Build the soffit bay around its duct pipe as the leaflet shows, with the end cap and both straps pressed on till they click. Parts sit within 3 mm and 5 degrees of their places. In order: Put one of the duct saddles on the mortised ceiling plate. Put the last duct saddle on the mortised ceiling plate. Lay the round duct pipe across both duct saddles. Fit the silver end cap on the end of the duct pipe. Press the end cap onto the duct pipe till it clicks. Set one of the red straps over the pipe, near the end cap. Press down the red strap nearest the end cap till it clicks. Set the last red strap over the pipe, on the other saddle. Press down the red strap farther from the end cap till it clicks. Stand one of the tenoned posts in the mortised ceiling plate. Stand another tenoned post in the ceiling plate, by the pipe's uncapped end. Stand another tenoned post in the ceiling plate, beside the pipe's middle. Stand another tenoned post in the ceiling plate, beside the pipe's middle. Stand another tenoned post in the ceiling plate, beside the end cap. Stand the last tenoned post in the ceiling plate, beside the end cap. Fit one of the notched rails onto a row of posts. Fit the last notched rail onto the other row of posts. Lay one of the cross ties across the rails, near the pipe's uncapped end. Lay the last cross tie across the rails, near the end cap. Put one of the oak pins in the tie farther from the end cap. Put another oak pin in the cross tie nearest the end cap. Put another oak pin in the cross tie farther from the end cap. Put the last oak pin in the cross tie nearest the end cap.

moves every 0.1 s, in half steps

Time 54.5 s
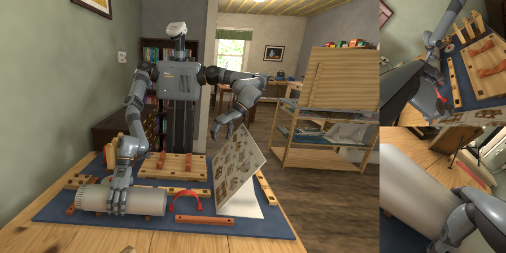C520 R442636398499600500497500400096t517494623i530610619m506606624r482609620e423565507 L540582444500600498597500525045t517484624i526423625m506423625r485423621e603527527

Rt501520501i499485506m500487501r500497501
hold
Ri499485505m500487501
Rt500516502i499484505r500497501
Ri499485505r501491502
hold
R500496504
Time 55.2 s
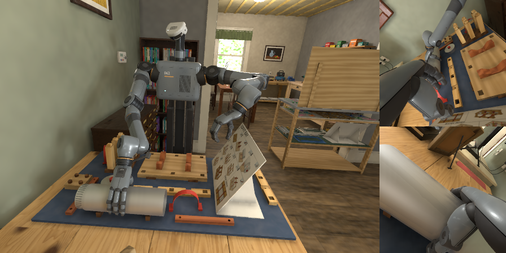C520 R442636398500600500496500400095t517495623i530610620m506604625r482605620e423565507 L540582444500600498597500525045t517484624i526423625m506423625r485423621e603527527

R500480504t501520502i499486505r500494502
R500454504
R500422500i500486504m500490500r500495501e456494504
R505404507500500500500
R516398517502500499500
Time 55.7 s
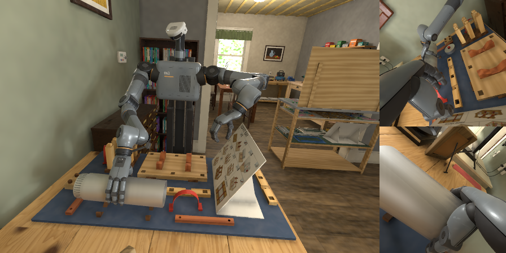C520 R442623399499600501496500400096t518494623i530610620m506604625r482605620e415565509 L540582444500600498597500525045t517484624i526423625m506423625r485423621e603527527

R534414533506500499500t498521501i500486504
R555440552509500501500
R571466568511500500500i500486505m500489501
R577484573511500500500i500486505m500488501r500493502
R576492576511498500500t498519501i500485505
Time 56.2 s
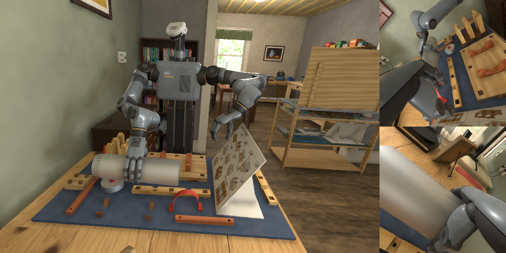C520 R456610413500600508495508400096t518496623i530612619m506605625r482606620e412569512 L540582444500600498597500525045t517484624i526423625m506423625r485423621e603527527

R575498579511498500500i500484505
R569500584513500499500i500484505e512522517
R564500588513500499500i500484505e511522519
R556500589511500500500i500485505e510524524
R549502594511500500500i500485505e509526527
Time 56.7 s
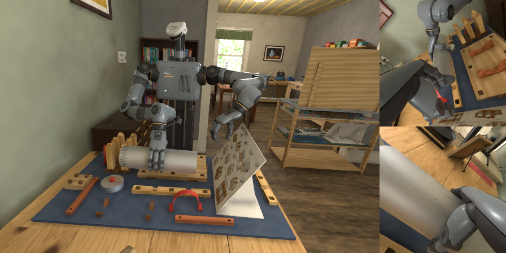C520 R473610436500599517496517402096t517495623i530611619m506605625r482607620e414576518 L540582444500600498597500525045t517484624i526423625m506423625r485423621e603527527

R542500597513500499500i500485505
R536500600513500499500i500485505
R530502600513500499500i500485505
R524504601512498502500t498519501i500485505
R520508598512498502500i500485505
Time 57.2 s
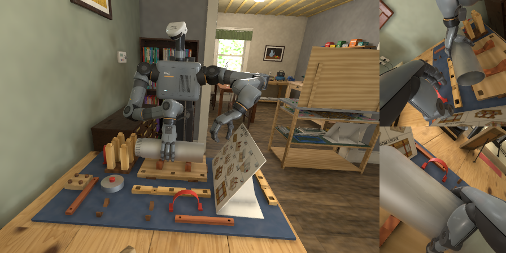C520 R482612463500596527496527404096t517495623i530611619m506605625r482607620e415584529 L540582444500600498597500525045t517484624i526423625m506423625r485423621e603527527

R518516592511500500500i500485505
R516530582510500498500i500485505r500492502e493522540
R513542566508500499500i500485505r500492502
R511546545i500485505r500492502
R506540524503500501500i500485505r500492502
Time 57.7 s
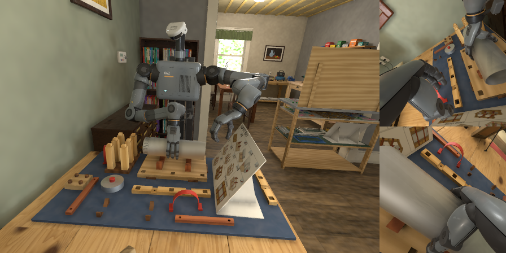C520 R486621483501594534496534406096t517496623i530611619m506605625r482607620e414590539 L540582444500600498597500525045t517484624i526423625m506423625r485423621e603527527

R502528510i500485505r500492502
R499512503i500485505r500492502
Ri500485505r500492502
Rt497519501i500485505r500492502
Ri500485505r500492502
R502498499i500485505r500492502
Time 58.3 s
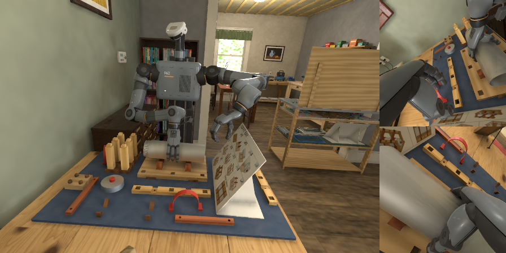C520 R486625484501594534495534406096t517496623i530611619m506605625r482607620e413591541 L540582444500600498597500525045t517484624i526423625m506423625r485423621e603527527

R503504497500498496500t498519501i500485505r500492502
R502510495499498494500i500485505r500492502
R499514498i500485505r500492502
R500516500i500485505r500492502
R500514500i500485505r500492502
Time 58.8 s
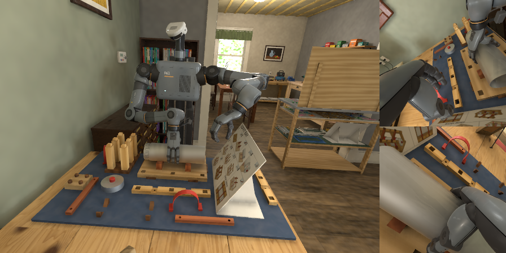C520 R486628483503594534497535406096t516496623i530611619m506605625r482607620e413591542 L540582444500600498597500525045t517484624i526423625m506423625r485423621e603527527

R502510499t499519501i500485505r500492502
Ri500485505r500492502
Ri500485505r500492502
Ri500485505r500492502
Ri500485505r500492502
R498500501t499508502i500493503m500494501r500496501
Rt501500500i500500501m500499500r500500501
Rt500501500i500501499m500501500r500501500
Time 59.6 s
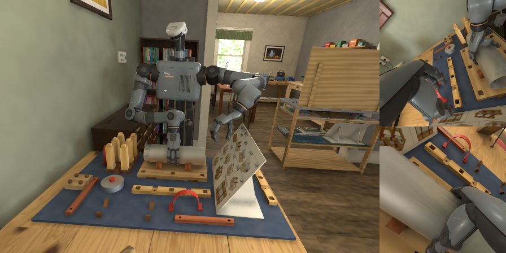C520 R486630483503594534497534406096t517492623i530614619m506606625r482608620e413591542 L540582444500600498597500525045t517484624i526423625m506423625r485423621e603527527

R501500502t500501501i500500499m500502500r500502500
Rt499499500i500500499m500502499r500502500
Ri500502499m500503499r500502500
Rt500493498i501511493m500508495r499505497
Rt501481492i502516488m500512492r499507495
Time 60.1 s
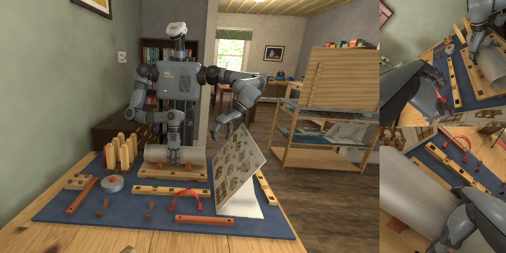C520 R487629483503594534497534406096t516486621i531621614m506613621r481613618e413591542 L540582444500600498597500525045t517484624i526423625m506423625r485423621e603527527

Rt501480490i501512490m500508494r499508494
Rt500491495i501504497m500504498r500504497
Rt500500499i500499501
Rt500504502i500497504
Ri500496504
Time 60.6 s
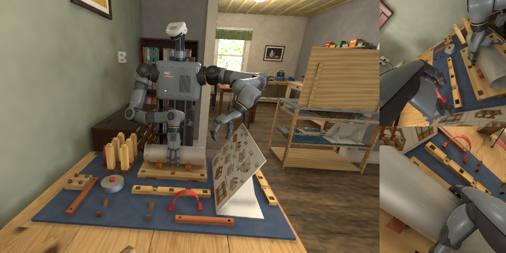C520 R487630483503594534497534406096t517476617i531627610m506619618r481619614e413591542 L540582444500600498597500525045t517484624i526423625m506423625r485423621e603527527

Ri499495504
Ri499495503
Ri499495503
R500492500i500496503
R500480500i500496503
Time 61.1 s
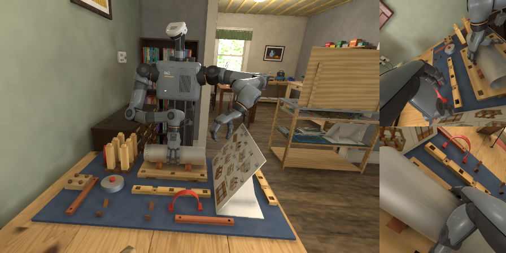C520 R487628483503594534497534406096t517476616i531620615m506619618r481619614e413591542 L540582444500600498597500525045t517484624i526423625m506423625r485423621e603527527

R500462500
R500444500
R500442500
R500454500
R500470500
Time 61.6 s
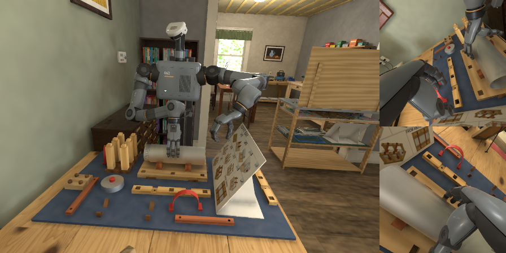C520 R487616483503594534497534406096t517475616i530617616m506619618r481619614e414590539 L540582444500600498597500525045t517484624i526423625m506423625r485423621e603527527

hold
hold
hold
R492488492t500505502i499495504m500494504r501495504e492494491
R482480479497500499500t500510505i499490507m500488507r501489507
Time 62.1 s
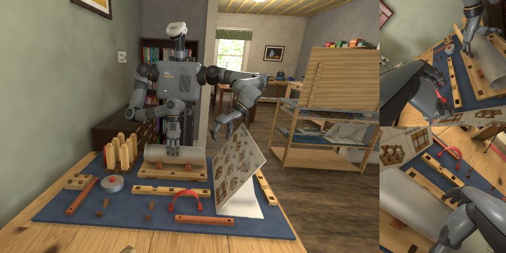C520 R486613482503594534497534406096t517478617i530615618m506616620r481616616e414590538 L540582444500600498597500525045t517484624i526423625m506423625r485423621e603527527

R465480454494500501500t500511505i499488507m500487506r501488506
R449488433492500501500t500507503i499486505m500487503r501487503
R440496421489500500500t500505502i499487503m500488501r501488501
R435502415487500501500t500508502i499491501m500488500r501489500
R429504417487500501500t500510502i499491500m500488500r501487500
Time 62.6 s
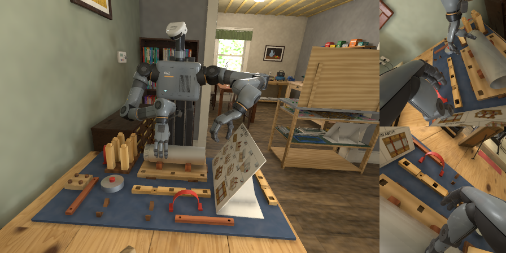C520 R471612462502597526497526403087t517491623i528596625m506595625r483596621e408586534 L540582444500600498597500525045t517484624i526423625m506423625r485423621e603527527

R425506421487500501500t500508501i499490500m500488500r501487500
R419508428486500502500t500509500i499489500m500488500r501487500
R413508435486500502500t499512500i499490500m500488500r501488500e454482505
R405508445486502502500t499512500i499490500m500495500r500495500e451482512
R401506453487502501500t500512500i500496500m500495500r500495500
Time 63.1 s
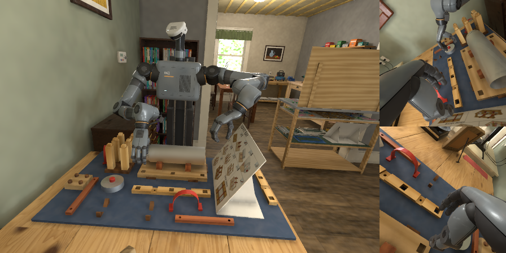C520 R448614444501599514496514401054t517508624i526579625m506579625r485579621e397581533 L540582444500600498597500525045t517484624i526423625m506423625r485423621e603527527

R398508461487500501500t500511500i500495500m500496500
R397510468487500501500t500503500m500497500
R402518475487500501500t501511499i499490499m500495499
R409526476487500501500t500503500i500499500m500499500
R424540480489502500500t500507499i500497499m500498499
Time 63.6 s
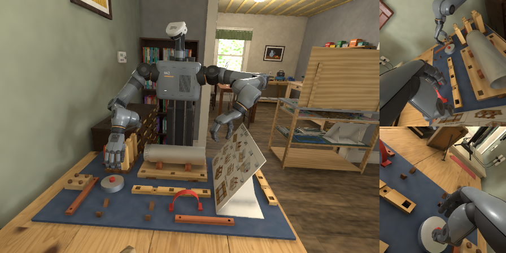C520 R421619436500600503497503400037t517519623i526573625m506574624r485576621e386578540 L540582444500600498597500525045t517484624i526423625m506423625r485423621e603527527

R440550487494502501500t499498500i500503500m500502500
R464550492t500498500i500502500
R485542496498500501500
R497524499
hold
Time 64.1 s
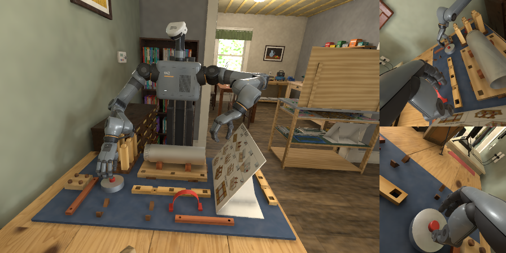C520 R415629434500600501496501400040t517518623i526575625m506576624r485576621e386579543 L540582444500600498597500525045t517484624i526423625m506423625r485423621e603527527

hold
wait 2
R501508502
R499518503
R499526503
R498530501
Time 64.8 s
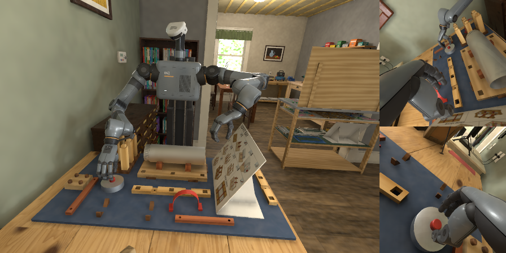C520 R415632435500600501496501400040t517518623i526575625m506576624r485576621e387580544 L540582444500600498597500525045t517484624i526423625m506423625r485423621e603527527

R498528501
R500522500
hold
R501504502
hold
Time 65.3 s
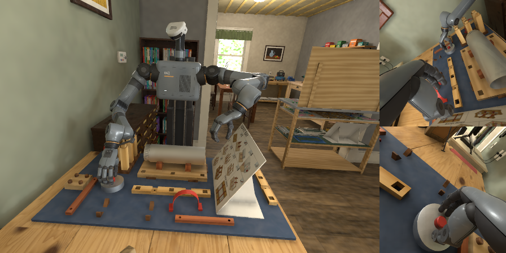C520 R415637435500600501496501400040t517518623i526575625m506576624r485576621e388581544 L540582444500600498597500525045t517484624i526423625m506423625r485423621e603527527

hold
Rt500503500i500497500m500498500r500498500
Rt500508500i499492500m500492500r501492500
Rt500512500i499489500m500489500r501489500
Rt500502500i500499500m500500501r501494500
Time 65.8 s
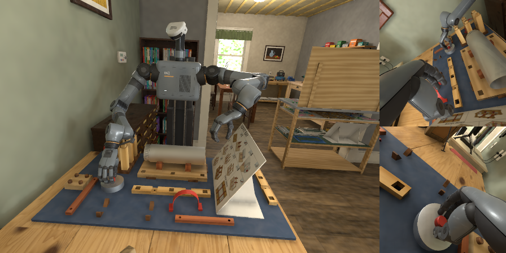C520 R415637435500600501496501400023t517527623i525566625m506567624r486568621e388581544 L540582444500600498597500525045t517484624i526423625m506423625r485423621e603527527

Rt501511497i500494498m500498499r501494500
Rt500502500i500497500m500496500r500497500
Rt500498501m500495500r500497500
Rt500497501i500501500m500501500
Rt501511497i500496498m500499499r500498500
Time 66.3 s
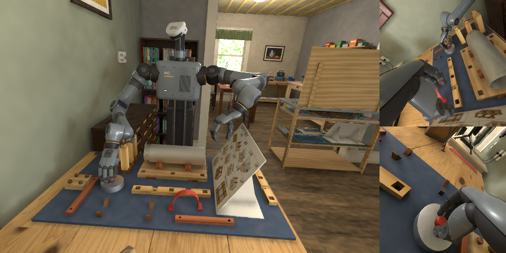C520 R415637435500600501496501400022t517527623i525565624m506567624r486563621e388581544 L540582444500600498597500525045t517484624i526423625m506423625r485423621e603527527

Rt502521494i499490497m500496498r500500501
R500498500t501514496i499492498m500495499r500497500
R500488500t501513497i499491498m500494499
R503476501t501513496m500494498e488492498
R511464504i499490497m500493497
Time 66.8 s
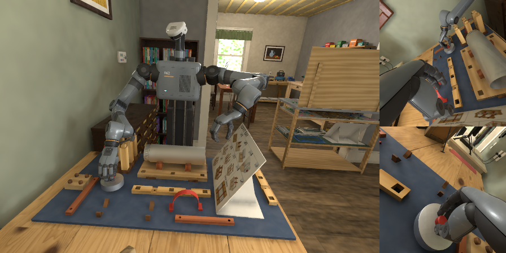C520 R415634435500600501496501400017t517531623i525564624m506566625r486560621e387580544 L540582444500600498597500525045t517484624i526423625m506423625r485423621e603527527

R522460510t502512497i499491498m500494498r500499500
R534478518t502513496
R543506523
R533522516
R514522507
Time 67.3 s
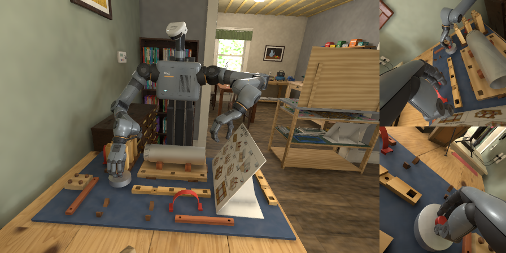C520 R423633439500600501496501400017t517531623i525564625m506566625r486560621e388582546 L540582444500600498597500525045t517484624i526423625m506423625r485423621e603527527

R503514501t502511497i499493497
R500506500t502510497m500495498
Rt502510498i499494498
Rt501511497i499493498
Rt501513496i499492498
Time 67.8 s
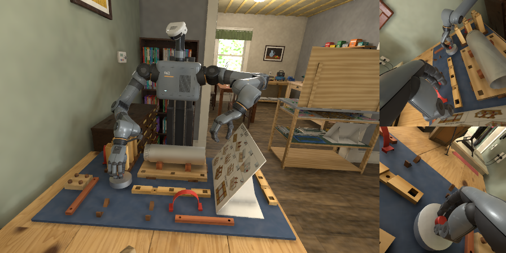C520 R423634439500600501496501400018t517530623i525564624m506566624r486560621e389582546 L540582444500600498597500525045t517484624i526423625m506423625r485423621e603527527

R501504502
R501510502497500499500t502512497
R501514502
R501512502496500502500
hold
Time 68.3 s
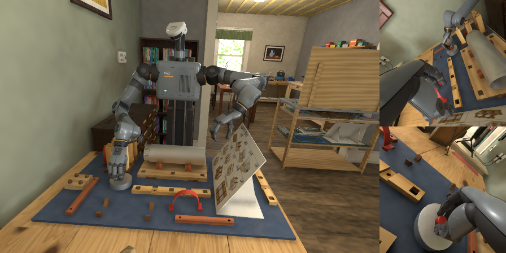C520 R424637439500600499497499400018t517530623i525564624m506566624r486560621e389583547 L540582444500600498597500525045t517484624i526423625m506423625r485423621e603527527

Rt501511497i499493498
hold
Rt501510497
R500500500t501508498i500495499m500496499 L497500499t500498500i500501500m500502500r500501500
Rt500503500i500498500m500499500 L485506500t500496499i500504499
Rt500499500i500501500m500501500r500501500 L467514499502498499500t500498500i500501500
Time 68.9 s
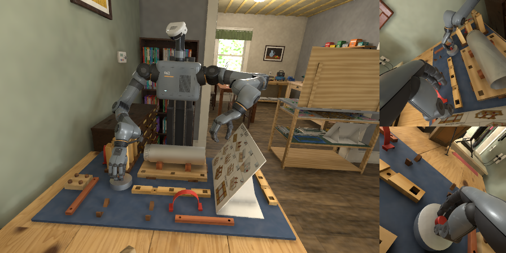C520 R424637439499600499496499400019t517530623i525564625m506566625r486560621e389583547 L539583444500600498597500525042t517482623i526425625m506424625r485423621e602527527

Rt500499500i500501500m500501500r500502500 L440524497499496498500r500501500
Rt500498500i500502500m500502500r500503500 L418532496500496500500i500499500e479524467
Rt500498500i500502500m500502500r500503500 L405536497500496500500
R500500500t500494500i501506500m500505500r499507500 L401538497500494500500
Rt500491500i501509500m500508500r499510500 L396540497498494501500
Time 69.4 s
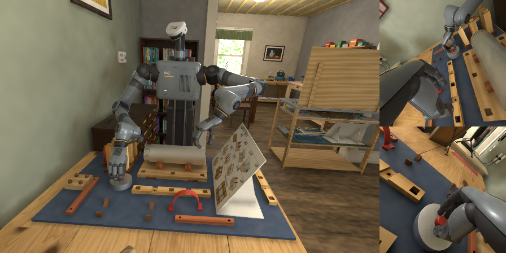C520 R424637439499600499496499400026t517526624i525568625m506570625r486564621e390583547 L518591443501600499596499529041t517482624i526425625m506425625r485424621e596535517

R500498500m500506500r499510500 L396540497498494501500
R500484500r499508500 L398542496
R500466500t500498500 L396542497498494501500
R500440500 L396540497498494501500
R498416501 L396540497500494500500
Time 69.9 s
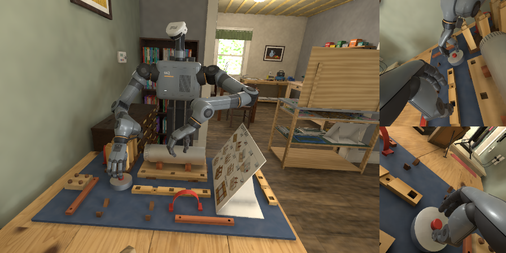C520 R424630439499600499496499400040t517518623i526575625m506576625r485576621e388582547 L490602442501600499594499534041t517482624i526425625m506425625r485424621e581547505

R494402507502504499500e475480491 L396540497500494500500
R488400514502512499500e475480493 L398542496498494501500e423532468
R477400523502520499500 L398542496
R469402533502528499500 L398542496498494501500
R463408540503534501500 L396542497
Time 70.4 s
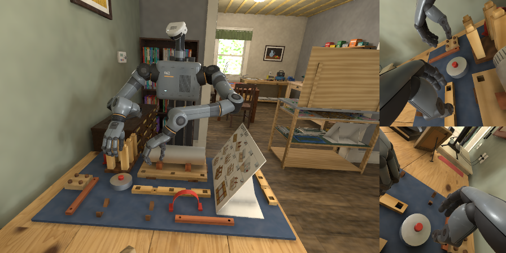C520 R419603444500600499483499402040t517518624i526575625m506576625r485576621e382578546 L462613440501600499592499539041t517482624i526425625m506425625r485424621e559555497

R459414542503538501500 L396542497498494501500
R460424539503536501500 L398540496498494501500
R465434535503532501500 L398542496497494499500
R476452526503524501500 L404540495498494501500
R484470518503516501500 L411536497498494501500
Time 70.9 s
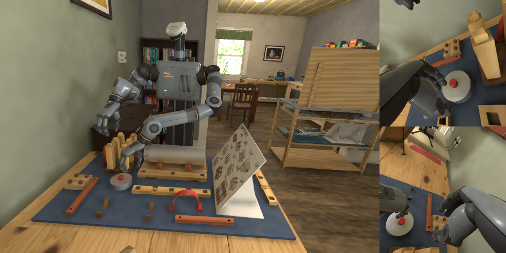C520 R410584453500600500455500411040t517518624i526575625m506576625r485576621e381576546 L435624439501600499590499543041t517482624i526425625m506425625r485424621e531560496

R491486508 L433528496
L455518497
L480510498498498501500
hold
hold
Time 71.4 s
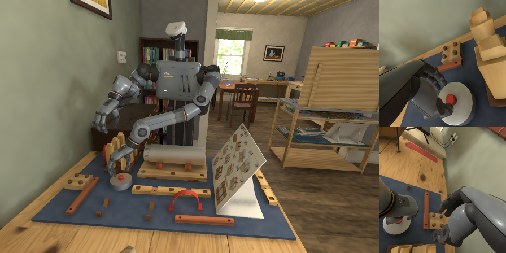C520 R409582454499600501452500412040t517518624i526575625m506576625r485576621e381576545 L424629439501600499589500545041t517482624i526425625m506425625r485424621e517560499

hold
L502508499
L501518497
L501526497
L503528497500498500500
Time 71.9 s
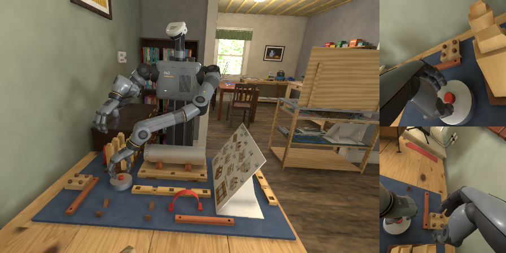C520 R409583454499600501452500412040t517518624i526575625m506576625r485576621e381576545 L425632438501600498589500545041t517482624i526425625m506425625r485424621e515560500

L502528499e486498504
L501522502e489494500
L500510500e494496501
Le498500501
hold
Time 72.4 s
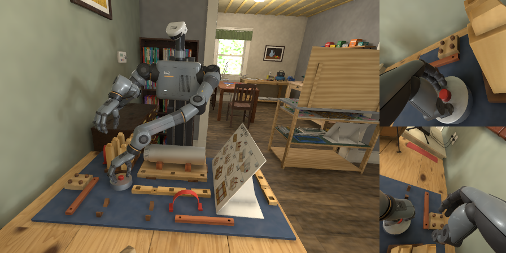C520 R409583454499600501452500412040t517518624i526575625m506576625r485576621e381576546 L425637438501600499589500546041t517482624i526425625m506425625r485424621e513560501

hold
Rt500498500i500502500m500502500r500502500 Lt500497500i500503500m500503500r500502500
Rt500492500i501508500m500508500r499508500 Lt500492500i499509500m500509500r501508500
Rt500487500i501513500m500513500r499513500 Lt500494500i499507500m500506500r501507500
Rt500483500i502516500m500516500r499516500 Lt501491499i500504499m500503499r501507500
Rt500483500i502516500m500517500r499517500 Lt500499500i500502500m500503500r500501500
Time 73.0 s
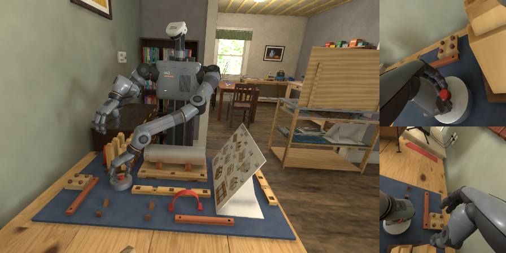C520 R409583454499600501452500412066t517506624i527588625m506589625r484589621e381576545 L425637438501600499589500546026t517474623i525432625m506432625r486432621e513560501

Rt500482499i502517499m500517500r499516500 Lt500497500i500505500m500505500r500505500
Rt500483496i502516496m500517497r499514498 Lt500498500i500504500
Rt501484494i502516493m500515495r498517494 Lt500496500i500501500m500503500
Rt500485493i501512493m500512493r499512494 Lt501492498i500504499m500502499r500504500
Ri501509494m500509494r499510495 Lt501485495i499509497m500504498
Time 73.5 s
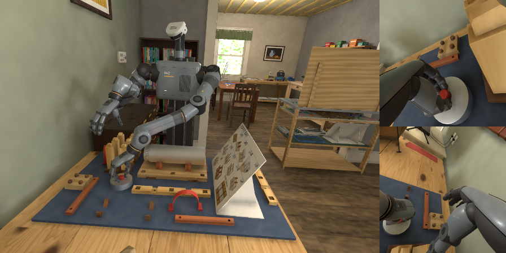C520 R409583454499600501452500412096t517479618i530614619m506614620r481615616e381576545 L425637438501600499589500546020t517472624i525435625m506435625r486437621e513560501

Lt502483495i499510497
Rr500503498 Lt501486496i499509497
Rm500501500 Lt502486496i499510497m500506498r500502500
Rt501500500
hold
Lt502487497i499509498
L500496500m500505499
